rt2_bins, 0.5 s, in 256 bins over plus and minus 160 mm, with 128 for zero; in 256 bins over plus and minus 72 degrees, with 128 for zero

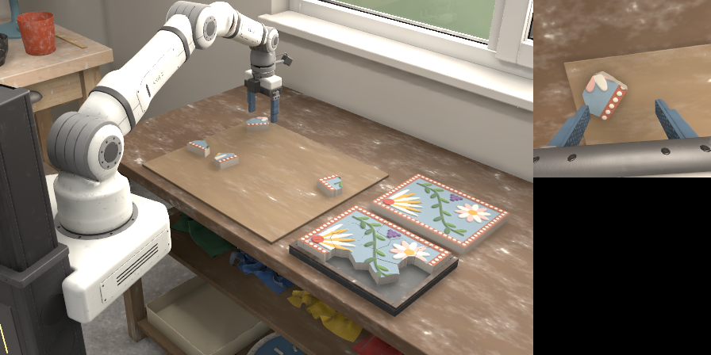R 787 18 70, 0 0 -100, -33 -95 0, 87. Base. Camera -742 -825 873, 76 41 -51, 48 -88 1

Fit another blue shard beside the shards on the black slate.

0 138 140 117 127 128 140 54 128 128 128
